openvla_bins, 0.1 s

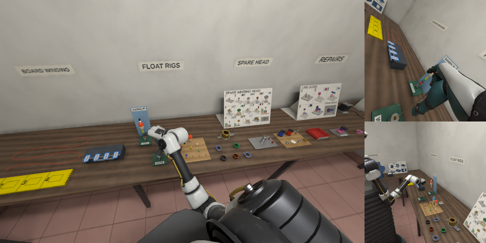R -174 109 699, -35 50 79, -78 -62 5, 72, tips 15 -12 123, 15 106 124, 7 44 74, -10 41 66, -21 39 60. Base. Head -34 40. Camera 708, 1 -75 -66

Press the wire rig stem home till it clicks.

128 131 130 126 128 128 191 128 128 128 128 128 128 128 128 128 128 128 128 128 128 128 128 128 128 128 128
